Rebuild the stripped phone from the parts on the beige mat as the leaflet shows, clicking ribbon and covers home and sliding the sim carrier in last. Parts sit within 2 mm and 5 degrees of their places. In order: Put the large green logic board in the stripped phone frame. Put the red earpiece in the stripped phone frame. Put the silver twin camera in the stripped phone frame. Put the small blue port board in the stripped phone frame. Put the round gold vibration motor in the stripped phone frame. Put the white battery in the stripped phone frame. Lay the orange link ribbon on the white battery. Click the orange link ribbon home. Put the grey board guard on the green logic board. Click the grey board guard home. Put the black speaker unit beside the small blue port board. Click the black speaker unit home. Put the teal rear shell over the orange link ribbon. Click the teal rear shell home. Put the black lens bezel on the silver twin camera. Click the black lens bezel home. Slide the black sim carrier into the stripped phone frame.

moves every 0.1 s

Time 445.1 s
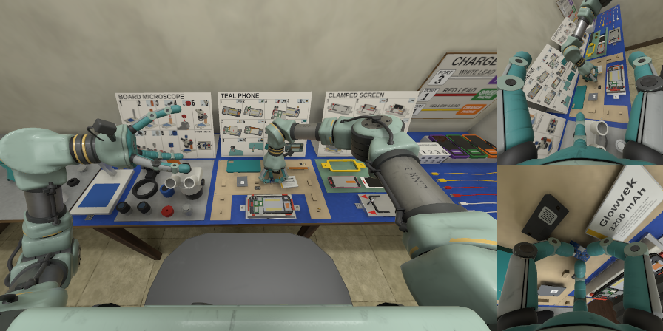C550 R525650357499598482506482402022t500481632i517509633m483510633e573563322 L458569325590526536537497407142t500582647i571459647m429459647e385612270 E500549

R501498499t500500499i496498497
R501494499t500502499i494498497m505498498
R500491500501500500500
R495490503503500500500
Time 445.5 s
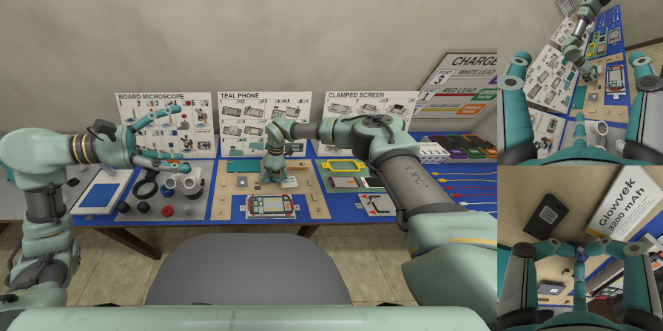C550 R525649357499598482506482402021t500482631i516508632m482509632e573563322 L458569325590526536537497407142t500582647i571459647m429459647e385612270 E500549

R490493507506500500500i495499498
R484495511509500500500
R482498512510500500500
R486501510508500500500
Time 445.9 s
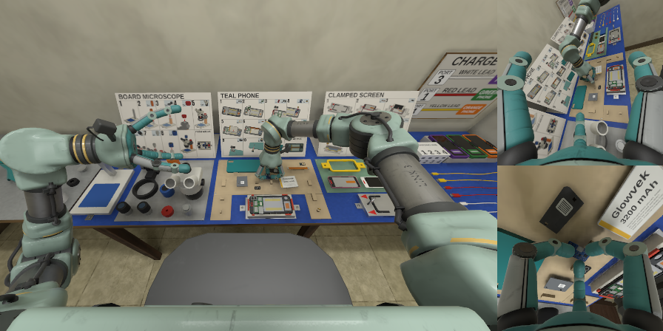C550 R521647360499599490506490401020t500483631i516508632m482508632e571561323 L458569325590526536537497407142t500582647i571459647m429459647e385612270 E500549

R491505506506500500500
R496507502
R499508500
R501506499
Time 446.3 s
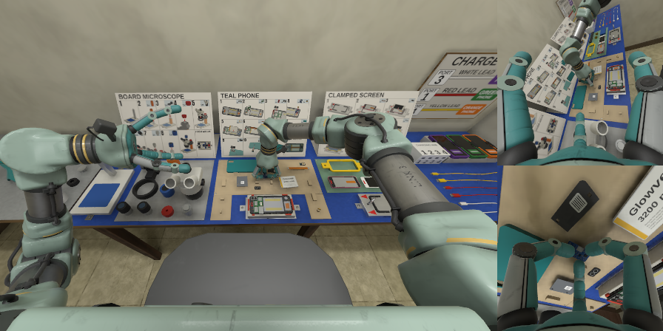C550 R518650362499600495506495400020t500483631i516508632m482508632e569563323 L458569325590526536537497407142t500582647i571459647m429459647e385612270 E500549

hold
R501500499
hold
hold
Rt500499500i496500498m504499498
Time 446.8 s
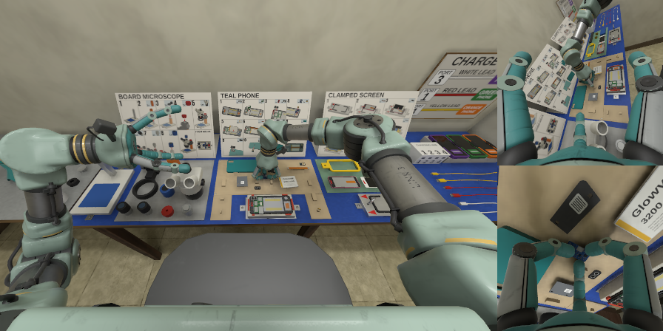C550 R518651362499600495506495400020t500483631i516508632m482508632e569563323 L458569325590526536537497407142t500582647i571459647m429459647e385612270 E500549

Rt500496501i500502499m500501499
Rt500493502i505505500m496504500
Rt500493502i506505501m495505501
Rt500495501i506504501m495504501
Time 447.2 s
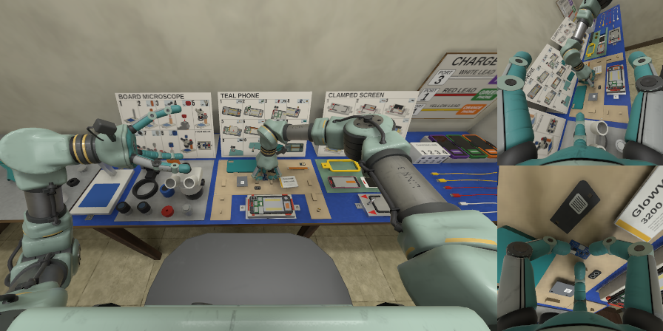C550 R518651362499600495506495400032t500475633i521512632m479512633e569563323 L458569325590526536537497407142t500582647i571459647m429459647e385612270 E500549

Rm498502500
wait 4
R501498499
R501496499
R501492499500496501500
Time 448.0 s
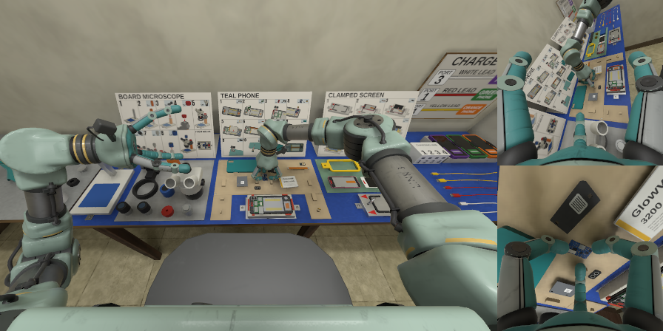C550 R518650362499600495506495400036t500474633i523513633m478513632e569563323 L458569325590526536537497407142t500582647i571459647m429459647e385612270 E500549

R501487499500490501500
R501485498501481501500
R501488498502470501500
R501492497502462501500
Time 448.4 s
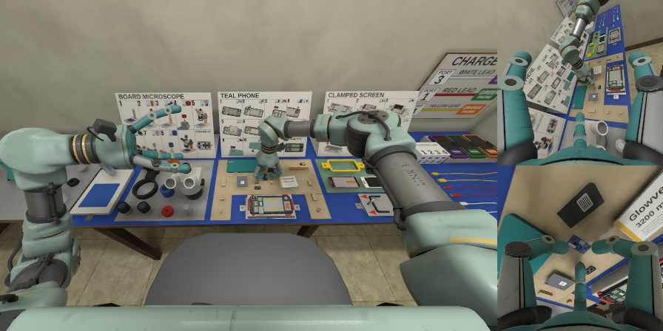C550 R518647362499600496523496403036t500474633i523513633m478513632e570560323 L458569325590526536537497407142t500582647i571459647m429459647e385612270 E500549

R501494497502457501500
R501496497502456501500
R501497497503455500500
R501498497503457500500
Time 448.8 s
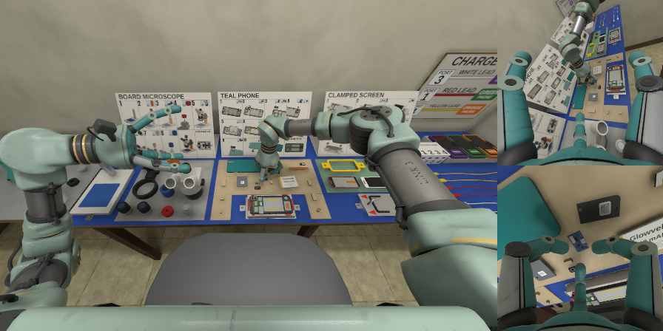C550 R519646361500600498565498424036t500474633i523513633m478513632e570558323 L458569325590526536537497407142t500582647i571459647m429459647e385612270 E500549

R501498497502460500500
R501498497501469500500
hold
hold
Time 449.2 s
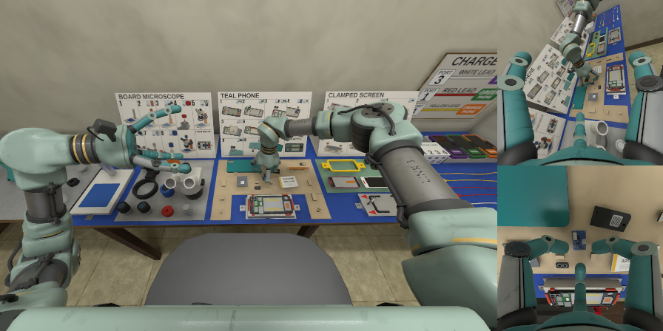C550 R519645361500600500589499453036t500474633i523513633m478513632e570556323 L458569325590526536537497407142t500582647i571459647m429459647e385612270 E500549

hold
hold
hold
R500505499
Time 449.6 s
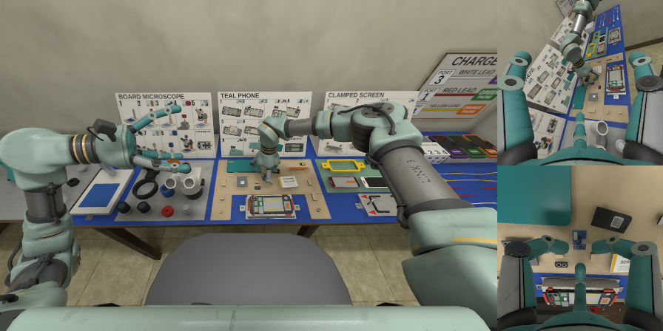C550 R519645361500600500589500455036t500474633i523513633m478513632e570556323 L458569325590526536537497407142t500582647i571459647m429459647e385612270 E500549

R500511499501500501500
R500514499
R501514500
R501511500
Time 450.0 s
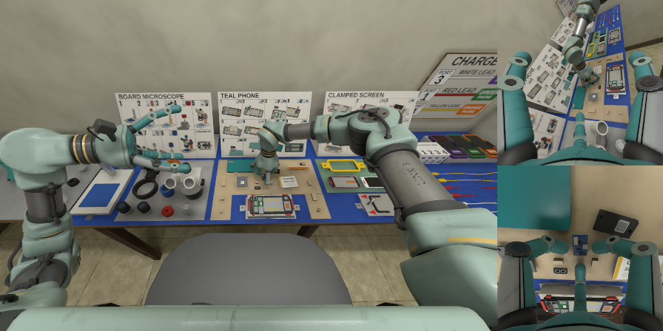C550 R518650361500600500589500455036t500474633i523513633m478513632e570559323 L458569325590526536537497407142t500582647i571459647m429459647e385612270 E500549

R501510499
hold
R501503499
hold
hold
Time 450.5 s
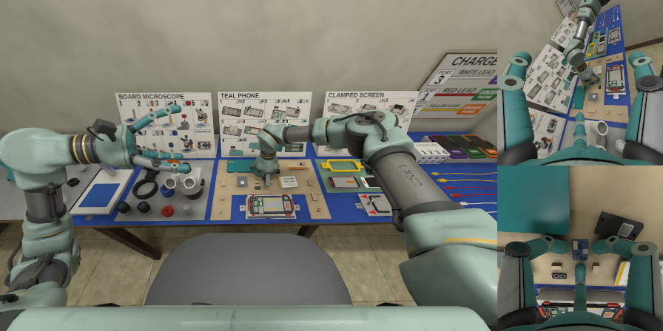C550 R518652361500600500589501455036t500474633i523513632m478513632e569561323 L458569325590526536537497407142t500582647i571459647m429459647e385612270 E500549

hold
Rt500506500i496498500m504497500
hold
R500500498500500499500t500505500i496498500
Rt500503500i496497500m504498500
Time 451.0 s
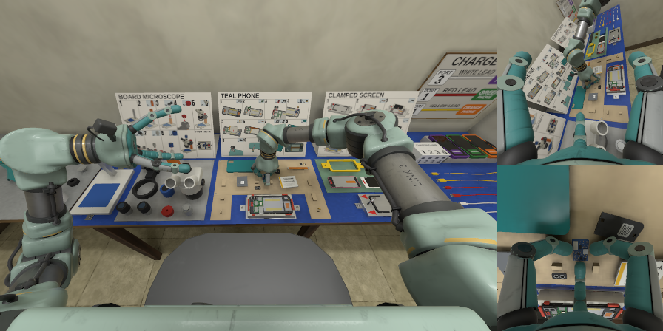C550 R518652361500600500590501455027t500479632i519512632m481511632e569561323 L458569325590526536537497407142t500582647i571459647m429459647e385612270 E500549

Rm504498500
Rt500499500i496497500
Ri499499499m501500499
R501498499500500501500t500502499i497498498m503498498
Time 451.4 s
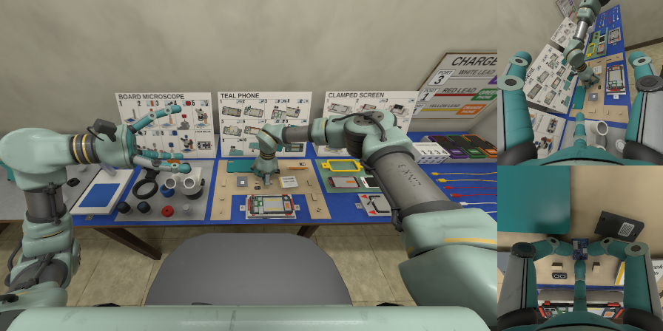C550 R518652361500600500589500455023t500480632i517510632m484509632e569561323 L458569325590526536537497407142t500582647i571459647m429459647e385612270 E500549

R502490498501500502500t500503498i497499498
R504481495503500506500i496498498
R508473489510500515500
R512471482516500525500t500503499m503498498
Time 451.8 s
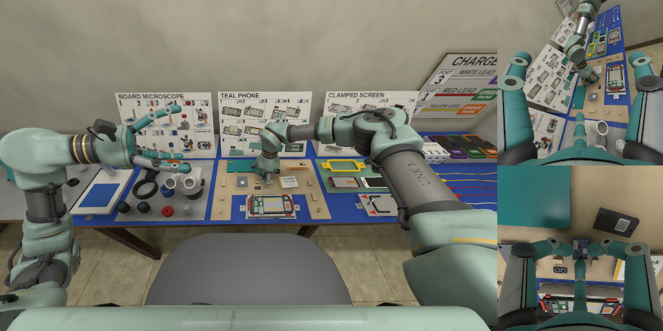C550 R519648360495600504589506456023t500480632i517510632m484509632e575559322 L458569325590525536537497407142t500582647i571459647m429459647e385612270 E500549

R515473475521501532500
R516475470524501536500
R519479462524501536500
R522481454523502533500
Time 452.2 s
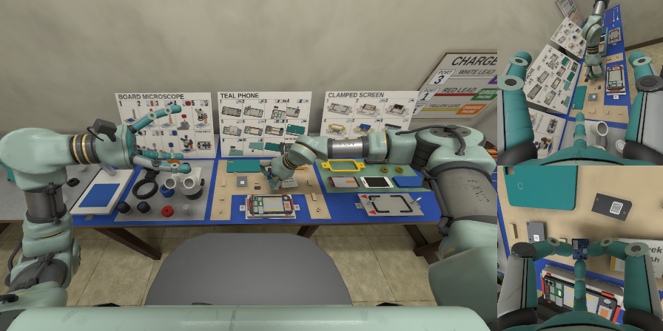C550 R522641353461588528579548462022t500480632i517510632m484509632e605564308 L458569325590526536537497407142t500582647i571459647m429459647e384612270 E500549

R525483445513502520500
R526487441501502504500
R522492448488501488500e512477493
R517498458478500477500e487464521
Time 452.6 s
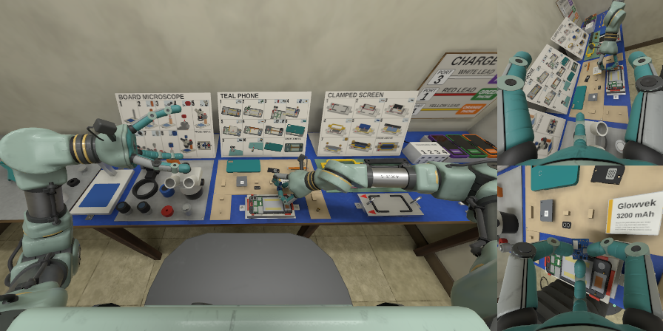C550 R530636336451580535571560464022t500480632i517510632m484509632e622568293 L458569325590526536537497407142t500582647i571459647m429459647e384612271 E500549

R513502468471499471500e468458539
R511504474468498469500e454461546
R509506479467498468500
R507508482468498470500
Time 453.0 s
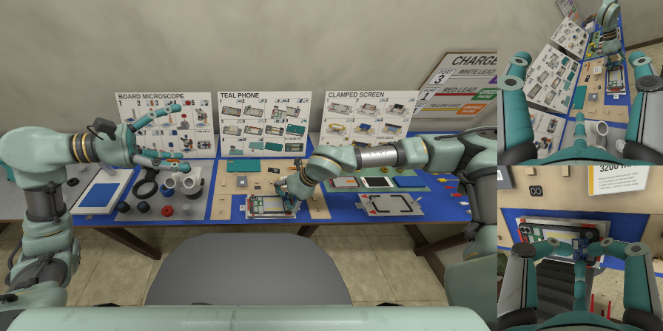C550 R535638326479598506585521451022t500480632i517510632m484509632e611556305 L458569325590526536537497407142t500582647i571459647m429459647e384611270 E500549

R505510486475498477500
R503511491484499485500
R502509494i497496498m503497498
hold
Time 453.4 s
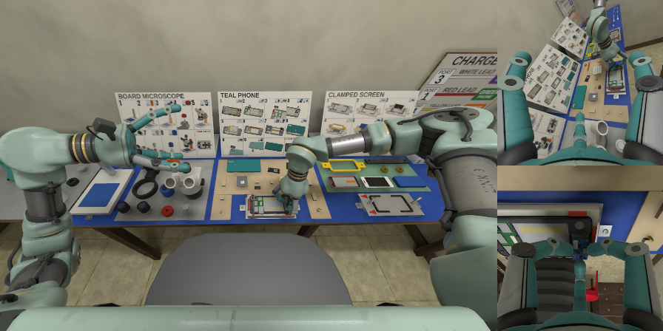C550 R537642322499599484587492451022t500480632i517510632m484509632e598553313 L458569325590526536537497407142t500582647i571459647m429459647e385611270 E500549

R501502498499500499500
Rm503498499
hold
hold
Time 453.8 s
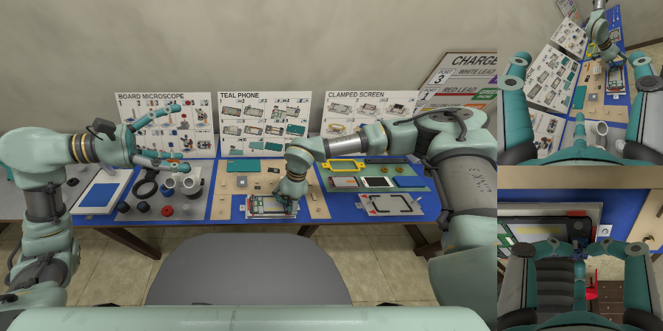C550 R537642322500598483587491451022t500480632i517510632m484509632e597554314 L458569325590526536537497407142t500582647i571459647m429459647e384611270 E500549

hold
R500501500498500500500
R500503500497500501500
R500503500497500501500
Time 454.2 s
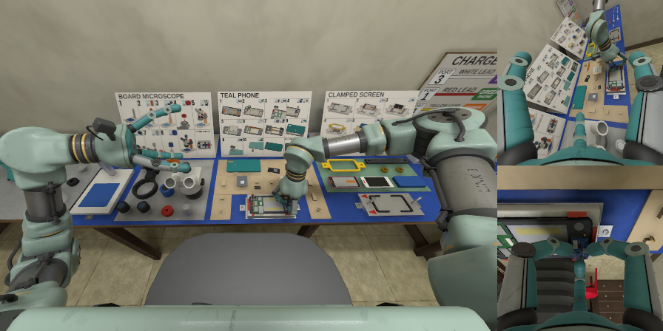C550 R537643322500598481587490451022t500480632i517510632m484509632e597554314 L458569325590526536537497407142t500582647i571459647m429459647e384612270 E500549

R500501499
R500499500499500500500
R500499500
hold
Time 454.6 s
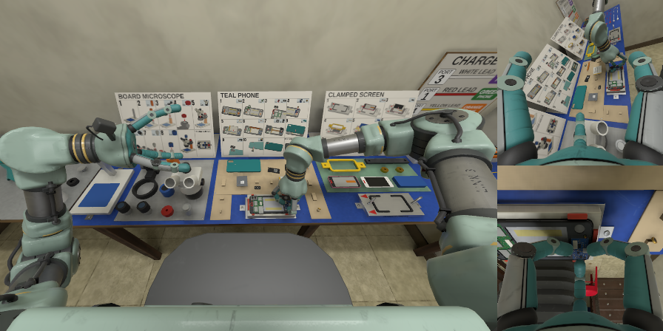C550 R536643322500598479587490452022t500480632i517510632m484509632e597555314 L458569325590526536537497407142t500582647i571459647m429459647e384611270 E500549

hold
hold
Rt500502499i498498499m501499499
Rt500500501i499500500m501500500
Rt500498500i501501500m499501500
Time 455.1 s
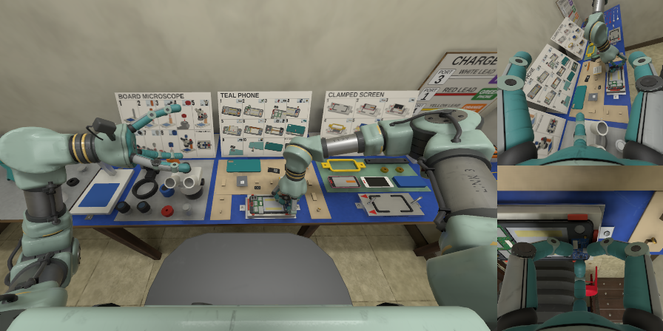C550 R536643322500598479587490452022t500480633i517510632m484509632e597555314 L458569325590526536537497407142t500582647i571459647m429459647e384612270 E500549

Rt500497500i503501500m497502500
Rt500497500i503501500
Ri502501500m497501500
Rm498501500
hold
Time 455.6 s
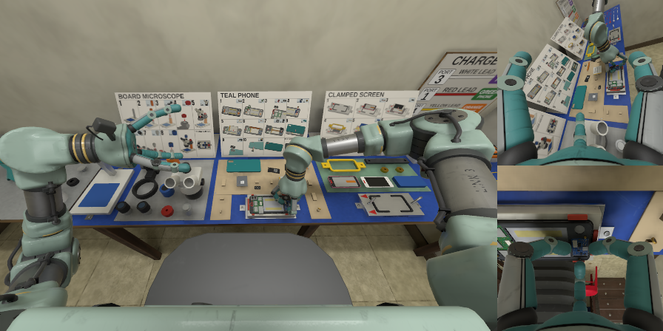C550 R536644322500598479587490452029t500477633i520511632m480511632e597555314 L458569325590526536537497407142t500582647i571459647m429459647e384611270 E500549

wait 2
R500498500
R500497500
R500494501
R501491501
R501488501
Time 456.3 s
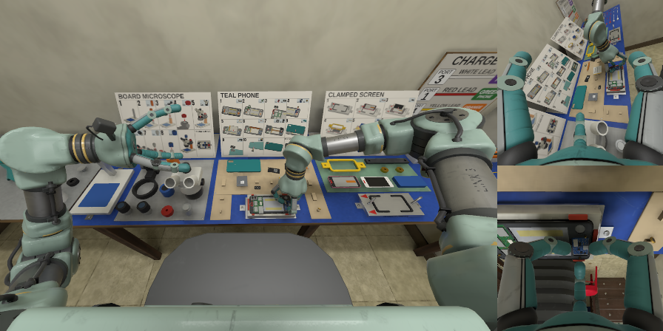C550 R536642323500598479587490452030t500477633i520511632m480511632e597554314 L458569325590526536537497407142t500582647i571459647m429459647e384611270 E500549

R501486501
R501487501
R500491501
R500495500
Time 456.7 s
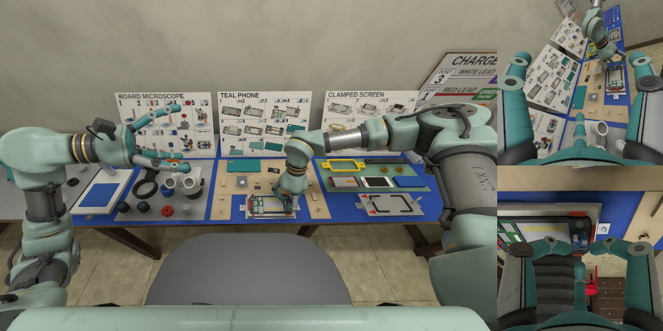C550 R537639324500598479587490451030t500477633i520511632m480511632e597552314 L458569325590526536537497407142t500582647i571459647m429459647e384612270 E500549

hold
hold
hold
R501499500499510498500t500501500i499500500m501500500
R500500500499521495500
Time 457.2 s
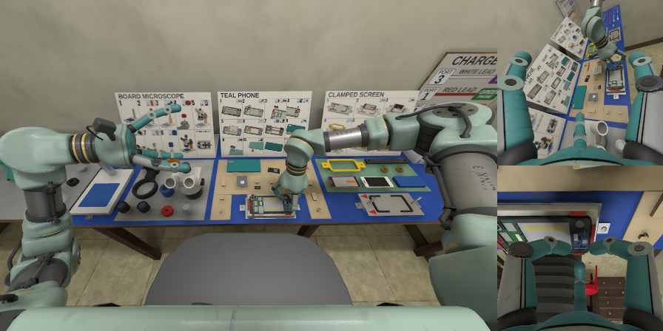C550 R536638324500598479586489450030t500477633i520511632m480511632e597552314 L458569325590526536537497407142t500582647i571459647m429459647e384611270 E500549

R500501500498531493500
R500501501498536491500
R500501501498538491500
R500501501498539490500
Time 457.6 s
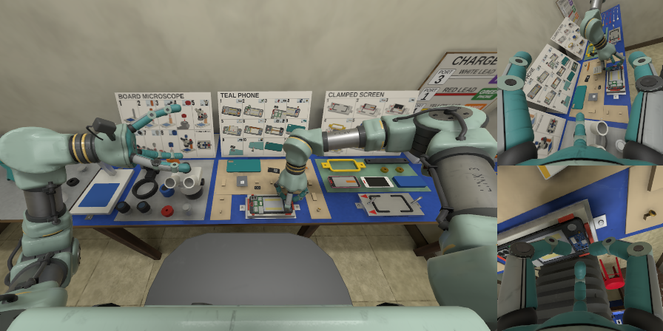C550 R536639324500597477561481423028t500478633i519511632m481511632e597554314 L458569325590526536537497407142t500582647i571459647m429459647e384611270 E500549

R500501500498539490500
R500501501498539490500
R500501501498536490500
R500501501498532491500
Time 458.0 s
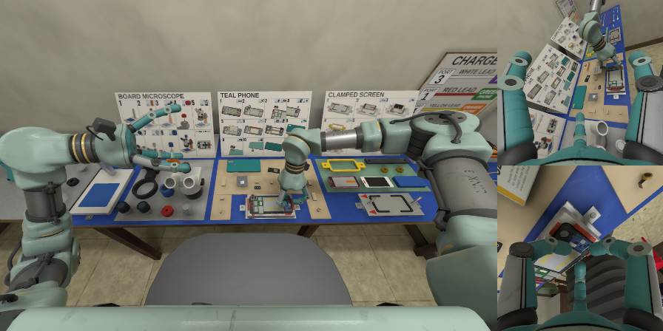C550 R536640325500597474521475406028t500478633i519511632m481511632e596556314 L458569325590526536537497407142t500582647i571459647m429459647e384611270 E500549

R500501500498522494500
hold
R500499499500505499500
hold
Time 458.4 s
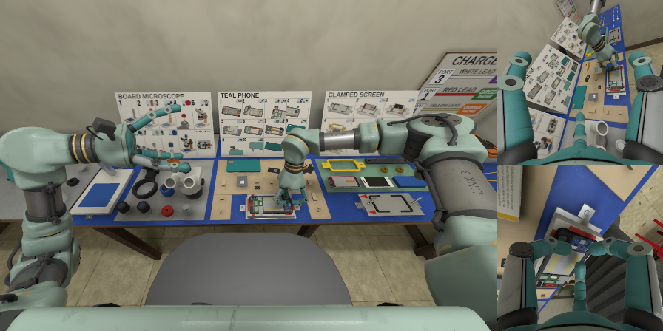C550 R536640325500596472501472404028t500478633i519511632m481511632e596558315 L458569325590526536537497407142t500582647i571459647m429459647e384611270 E500549

hold
hold
R501503499
R501507499
R501508498
